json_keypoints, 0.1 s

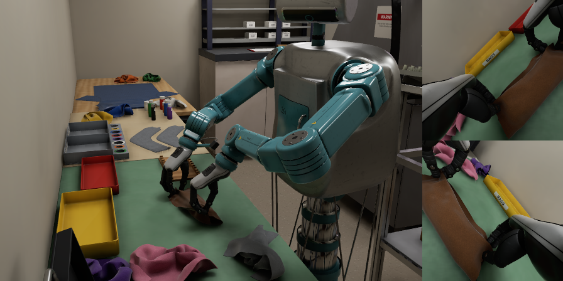R 473 -100 29, -2 -1 -100, 93 37 -3, 18, tips 15 31 124, 21 63 125, 4 63 125. L 434 99 49, -3 0 -100, -100 -1 3, 0, tips 16 -44 122, 17 -58 125, 4 -52 123. Base. Camera 712 1114 589, -27 -91 -31, -96 28 0
{"right": {"points": [476.0, -99.4, 148.8, 455.7, -107.4, 29.3, 490.6, -93.5, 28.3], "thumb": [15.0, 30.7, 124.2], "index": [20.8, 63.2, 125.3], "middle": [4.3, 63.5, 125.5]}, "left": {"points": [438.0, 99.1, 169.1, 424.2, 99.1, 49.5, 444.2, 99.3, 48.8], "thumb": [16.5, -43.7, 121.9], "index": [17.0, -58.1, 125.2], "middle": [4.3, -52.1, 122.7]}, "base": [0.0, 0.0, 0.000]}

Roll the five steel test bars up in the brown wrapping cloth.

{"right": {"points": [476.6, -100.3, 151.4, 453.6, -109.3, 32.0, 493.9, -93.3, 30.9], "thumb": [15.0, 28.0, 124.2], "index": [20.8, 64.9, 125.3], "middle": [4.3, 65.2, 125.5]}, "left": {"thumb": [18.6, -67.6, 109.7], "index": [19.9, -36.6, 115.6], "middle": [4.7, -46.9, 119.9]}, "base": [0.1, -0.1, 0.000]}
